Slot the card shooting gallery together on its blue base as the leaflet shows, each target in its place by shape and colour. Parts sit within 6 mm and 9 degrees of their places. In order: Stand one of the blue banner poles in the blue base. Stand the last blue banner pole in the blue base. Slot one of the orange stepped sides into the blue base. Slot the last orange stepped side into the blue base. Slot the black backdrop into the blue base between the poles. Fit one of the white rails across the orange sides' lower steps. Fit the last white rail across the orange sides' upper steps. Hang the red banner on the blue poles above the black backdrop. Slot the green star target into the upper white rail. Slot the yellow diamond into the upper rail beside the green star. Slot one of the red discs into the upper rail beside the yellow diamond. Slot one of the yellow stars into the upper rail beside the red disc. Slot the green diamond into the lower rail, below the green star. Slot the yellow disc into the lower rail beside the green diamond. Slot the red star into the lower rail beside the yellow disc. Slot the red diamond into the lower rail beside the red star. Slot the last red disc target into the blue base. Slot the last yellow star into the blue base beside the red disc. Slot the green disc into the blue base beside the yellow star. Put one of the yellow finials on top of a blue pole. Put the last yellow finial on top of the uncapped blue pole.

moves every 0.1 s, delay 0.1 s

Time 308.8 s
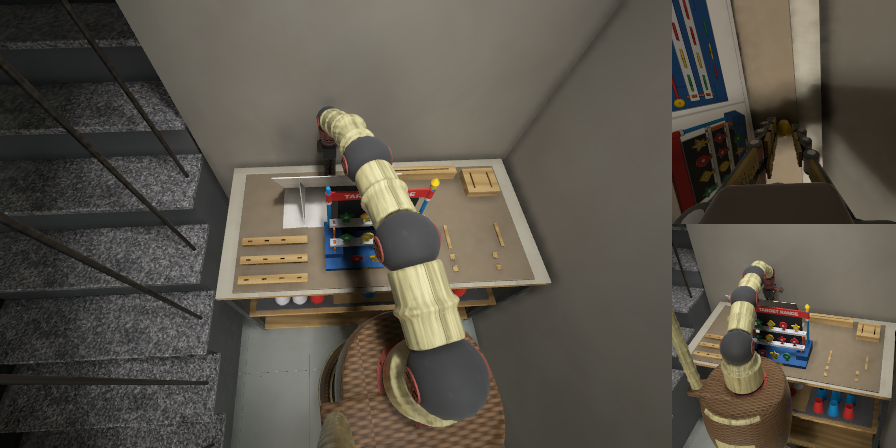C562 R493745445500600500503500600024e516624354

R502458497
R501447497
R501443495
R500441490
R500443483
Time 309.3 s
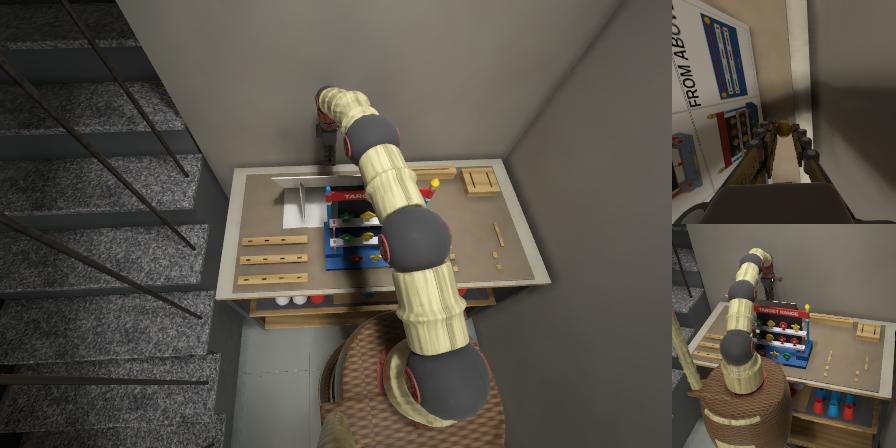C562 R493721444500600501503499600024e516603351

R500446474
R500451466
R499455460
R499459456
R499461455
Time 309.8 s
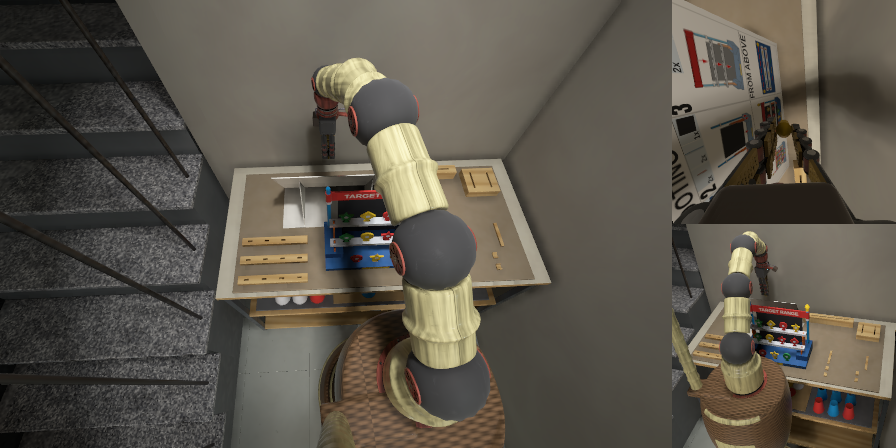C562 R492697428500600501503499600024e517576337

R499461454
R499461454
R499461454
R499461454
R499461454
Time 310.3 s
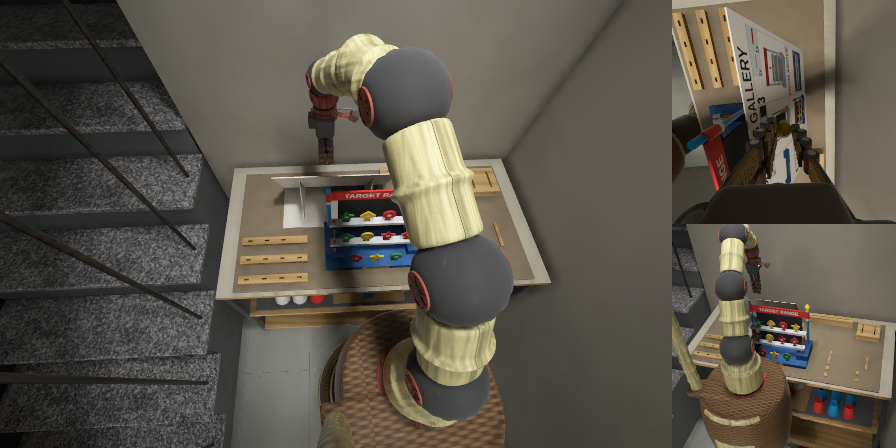C562 R491678406500600501503499600024e519554318

R499462454
R499462455
R499466458
R499471463
R500485469
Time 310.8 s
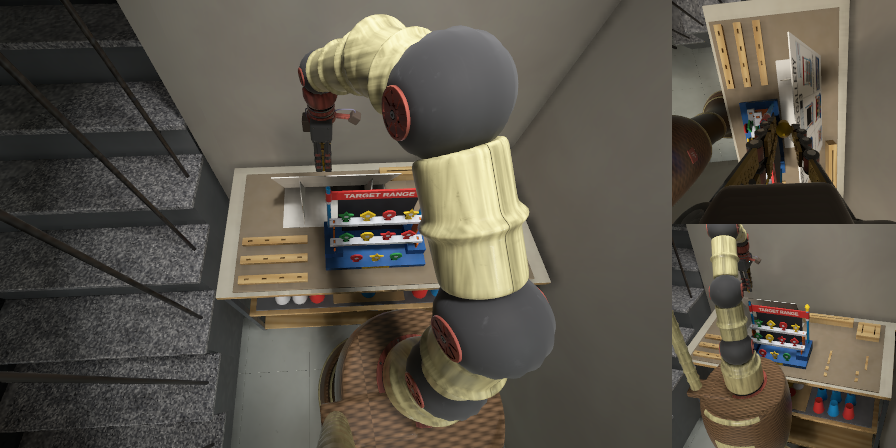C562 R489661386500600501503499600024e523540298

R500498476
R500514484
R500522491
R501522495
R501514497
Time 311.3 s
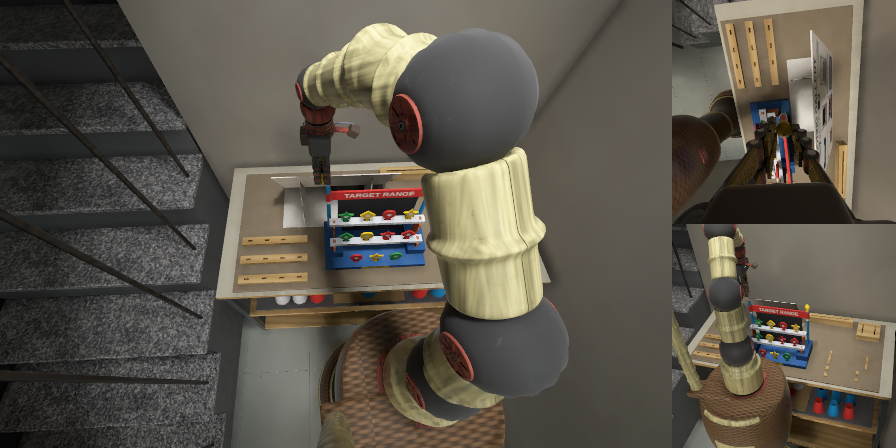C562 R488667378500600499503501600024e522540296

R502505498
hold
hold
hold
hold
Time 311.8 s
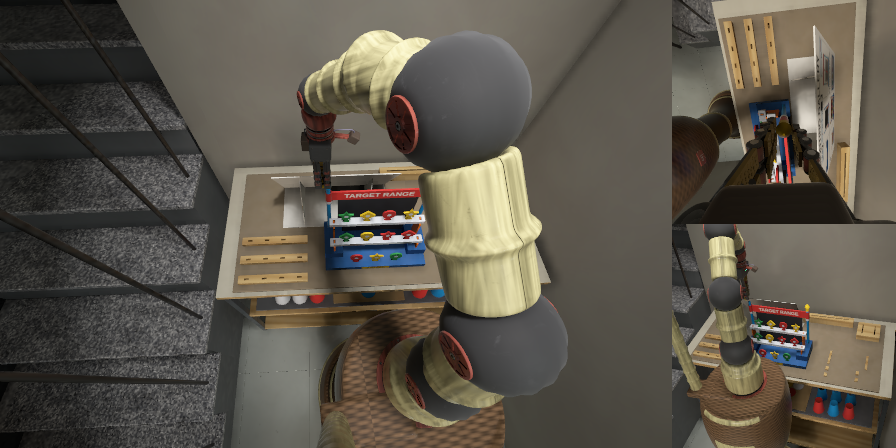C562 R489669378500600500503500600024e522540297

hold
hold
R501499499
hold
hold
hold
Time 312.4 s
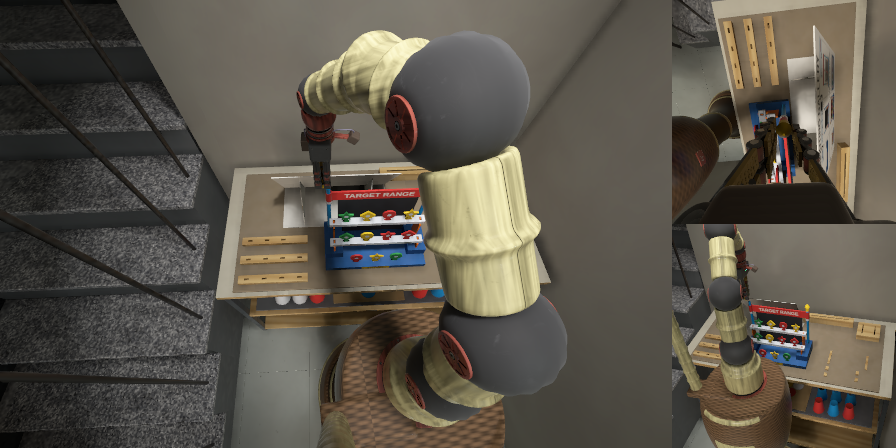C562 R488669378500600500503500600024e522541297

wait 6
R504498499
R506499499
R507499499
R507500498
R507500498
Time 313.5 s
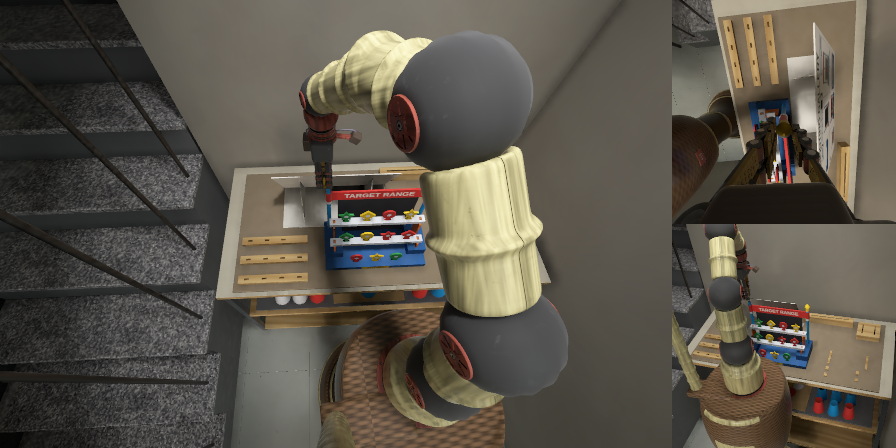C562 R490670378500600500503500600024e523540297

R507500498
R506501499
R503502499
R502504499
R501504499
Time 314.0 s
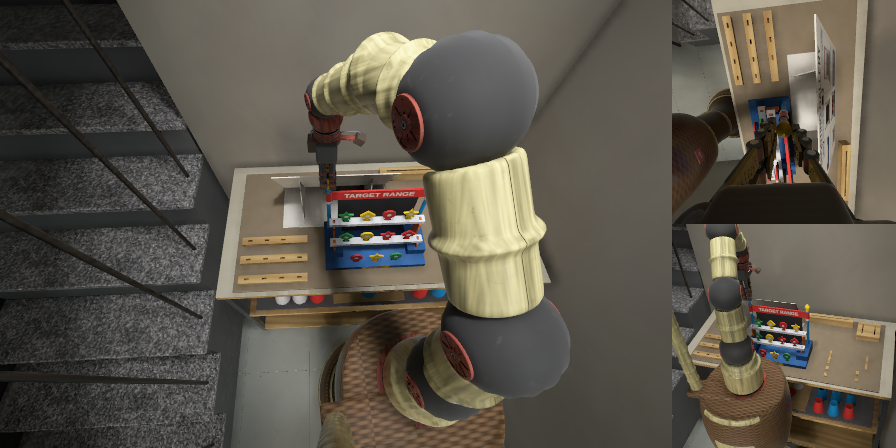C562 R492671378500600500503500600024e523541297

R501505499
R501505499
R501505498
R501504498
R501504499
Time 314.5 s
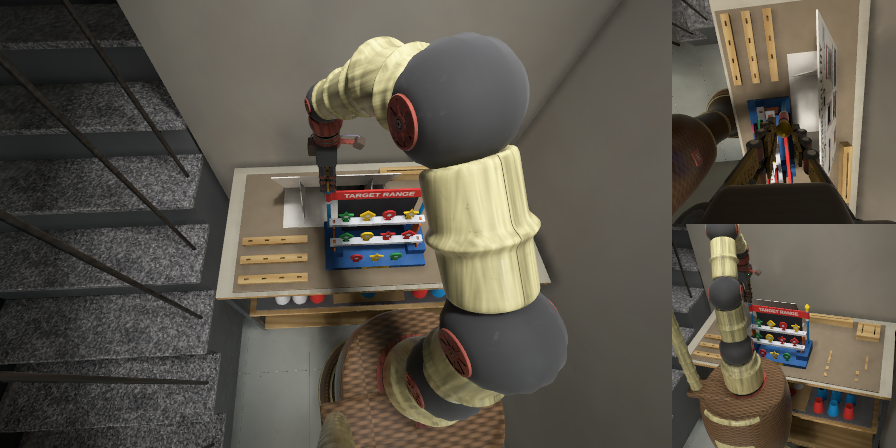C562 R492674378500600500503500600024e523542298

R502504499
R502504499
R501498499
hold
hold
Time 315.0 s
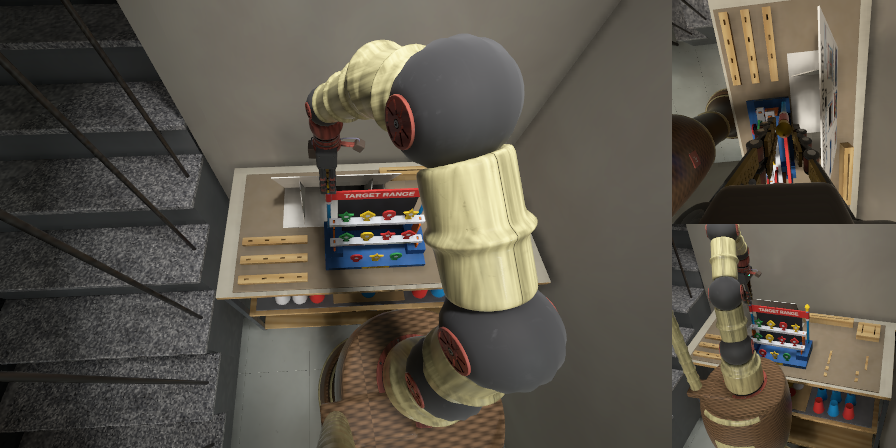C562 R492675378500600500503500600024e523542299

hold
hold
hold
R502499498500500500510
R502499499500500500509
hold
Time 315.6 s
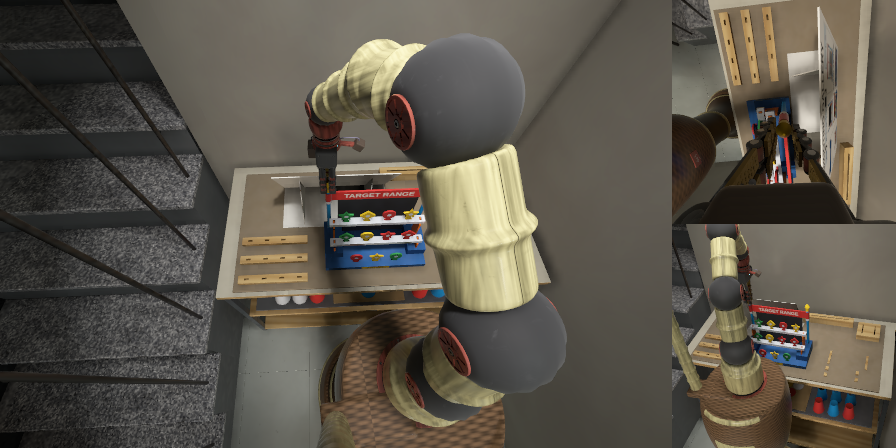C562 R492675378500600500503500600024e523542299

hold
hold
R501498499
hold
hold
R501497499
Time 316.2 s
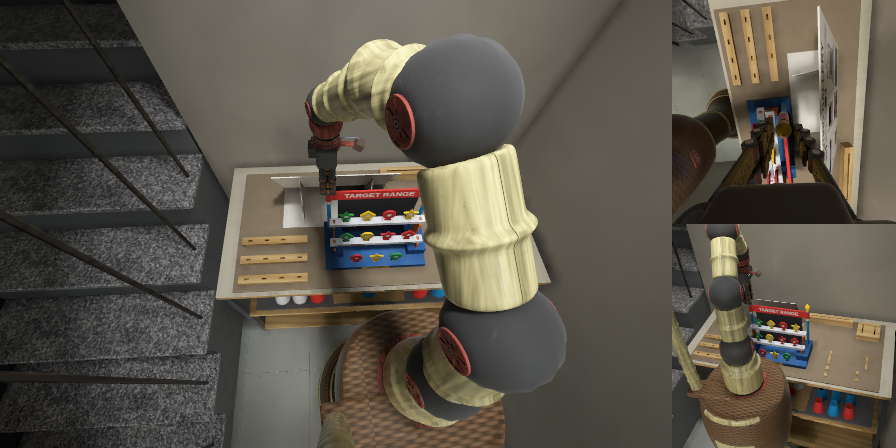C562 R492675378500600500503500600033e523542299

R501493499
R501486499
R502475498
R503465497
R507459495
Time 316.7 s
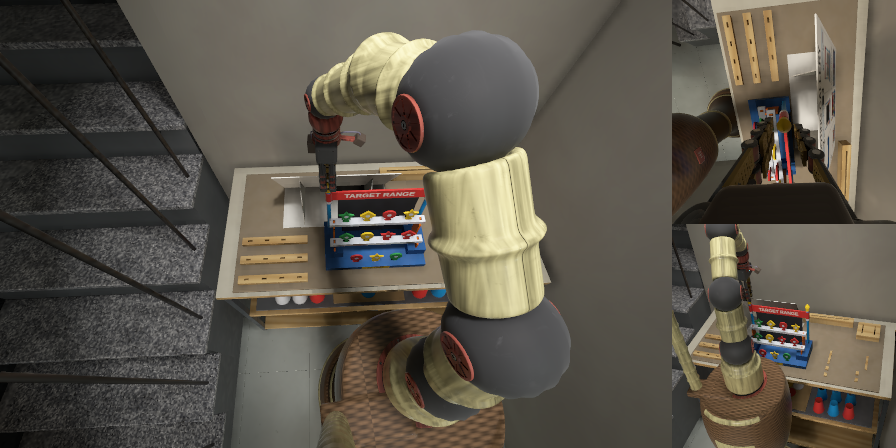C562 R493667377500600500503500600033e524539294

R513459491500500500540
R524466485500499500540
R533474480500499500540
R541483474499499500540
R545488471499499500540
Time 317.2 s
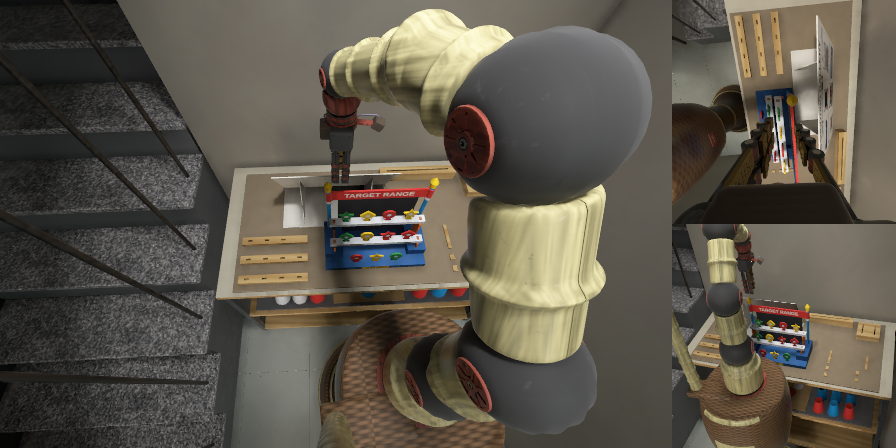C562 R504652370500600501502499600038e532532280

R547491469499499499540
R547492469500499499535
R546492469
R547491470499499499500
R547491470499499499500
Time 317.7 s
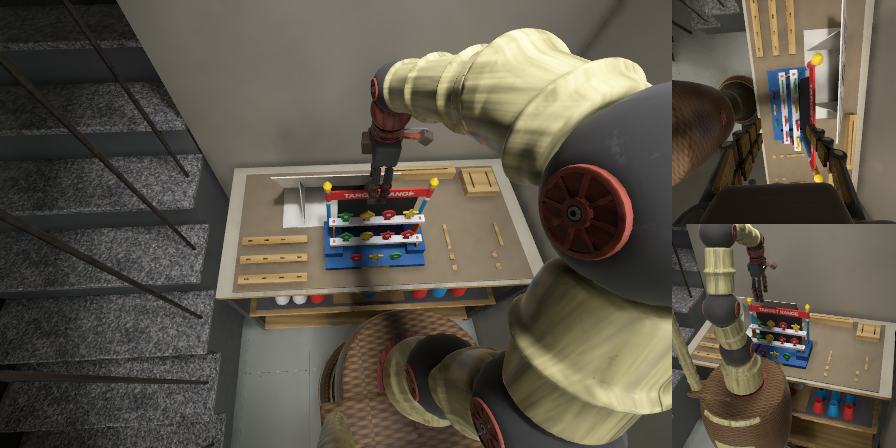C562 R527648355499600501500499600080e539528263

R546492471499499499500
R541495473499499499500
R536498477
R526506483499499499500
R518513489
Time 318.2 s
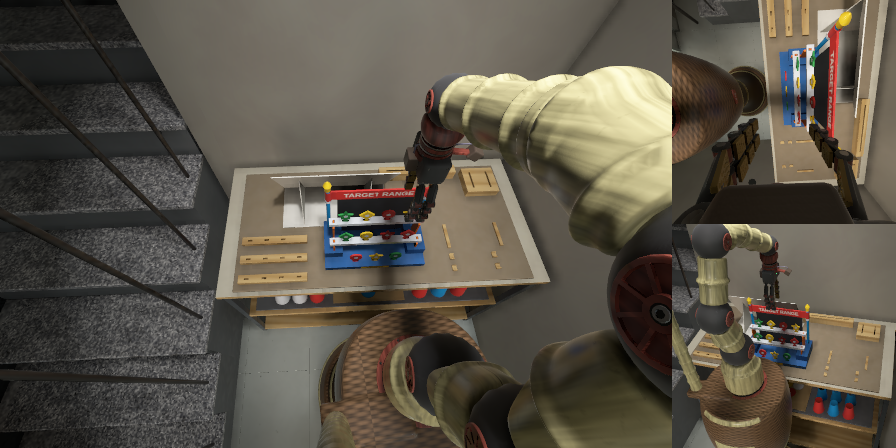C562 R545647343499600500498500600080e541527251

R509515494
R505512497500500499500
hold
R501501498
hold
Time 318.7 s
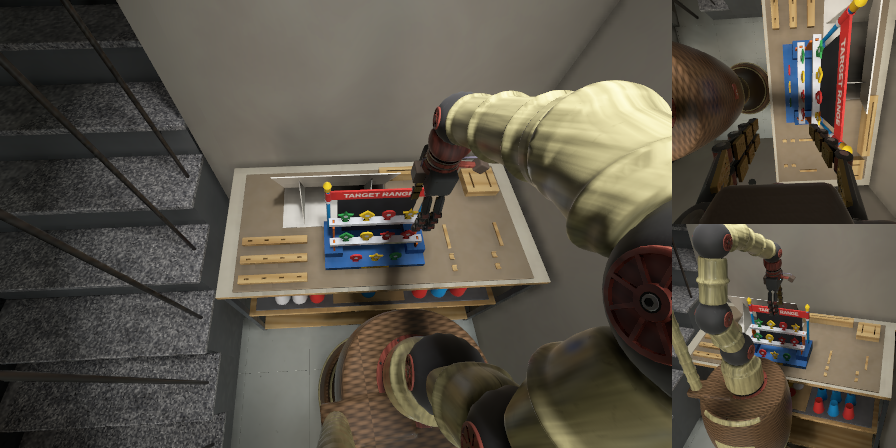C562 R547652341500600500498500600080e541527252

hold
hold
hold
hold
hold
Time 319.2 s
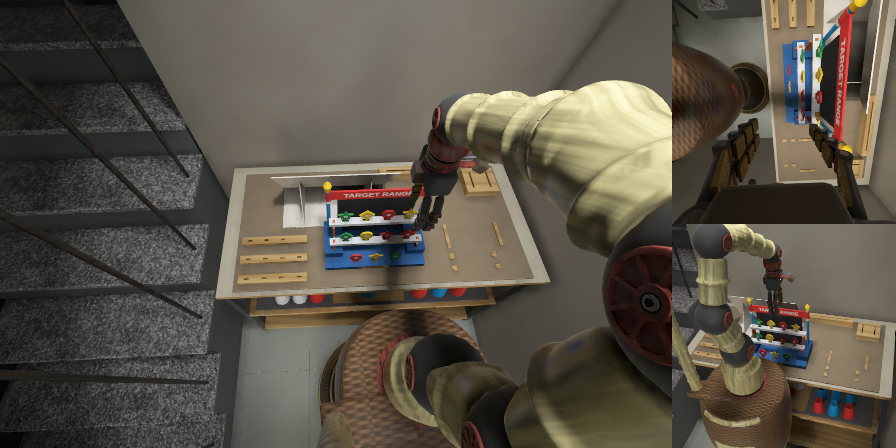C562 R547652341500600500498500600080e541527252

hold
hold
hold
hold
hold
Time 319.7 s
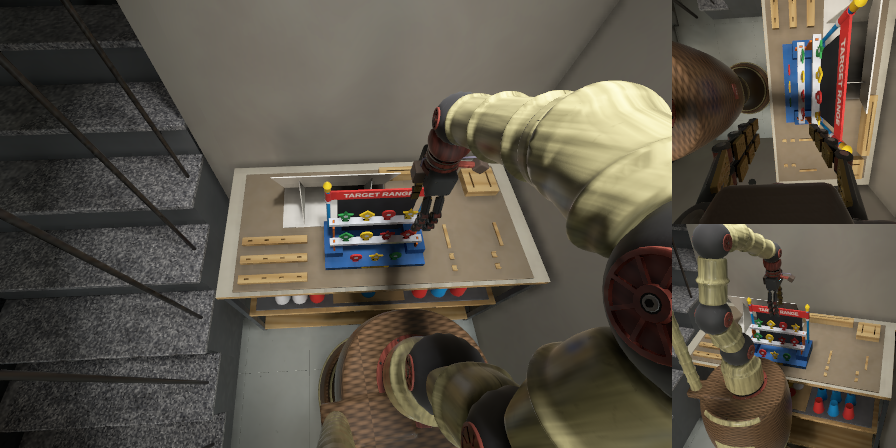C562 R547652341500600500498500600080e541527252

done
